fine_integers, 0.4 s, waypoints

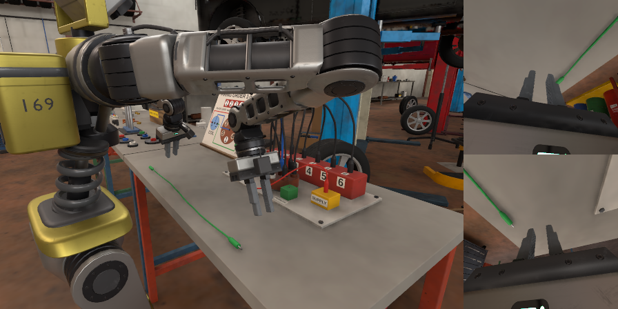R 281 -284 70, -8 -38 -92, 97 -23 1, 22. L 357 262 71, 10 39 -92, -99 -1 -11, 22. Base. Camera -126 -638 355, 64 72 -28, 75 -67 -1
28115,-28359,6951,22458,17651,-4364,2197,35661,26164,7082,-19925,19238,2872,2200,0,0,0

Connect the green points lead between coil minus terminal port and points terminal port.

21004,-25627,5583,19130,16350,-7886,2198,29956,32360,5549,-16043,18723,6621,2200,-2,0,-2
